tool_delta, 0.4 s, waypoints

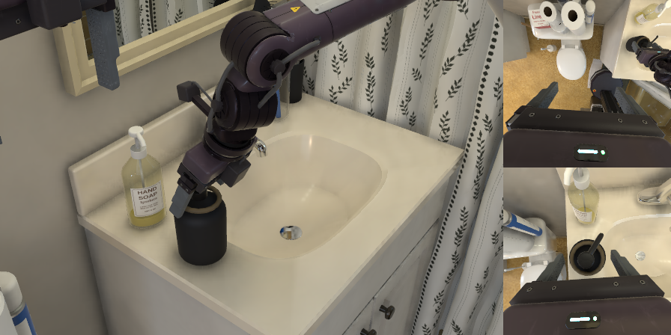R -82 552 708, -35 90 27, 60 -1 80, 89. L -170 240 436, 0 100 0, 62 0 78, 110. Camera 676, 0 58 81, 100 0 0

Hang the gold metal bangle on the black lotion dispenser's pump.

R512503427503501502500 L500500500500500500500
